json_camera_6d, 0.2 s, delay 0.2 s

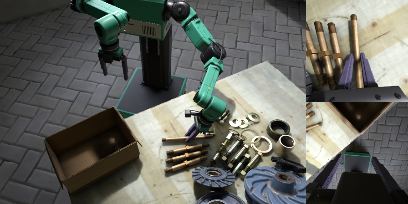R -151 -111 1098, 3 63 78, -95 -23 23, 80. L 155 158 1202, -38 60 70, -6 -77 63, 17. Camera 1060, -4 -63 -77
{"right": {"position": [-0.151, -0.111, 1.098], "rotation": [-0.322, 0.743, -0.587, -0.946, -0.231, 0.227], "gripper": 0.080}, "left": {"position": [0.155, 0.158, 1.202], "rotation": [-0.923, -0.199, -0.328, -0.058, -0.773, 0.632], "gripper": 0.017}}

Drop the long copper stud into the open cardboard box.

{"right": {"position": [-0.181, -0.127, 1.111], "rotation": [-0.322, 0.741, -0.589, -0.946, -0.229, 0.229], "gripper": 0.080}, "left": {"position": [0.132, 0.101, 1.133], "rotation": [-0.915, -0.210, -0.345, -0.079, -0.744, 0.663], "gripper": 0.000}}
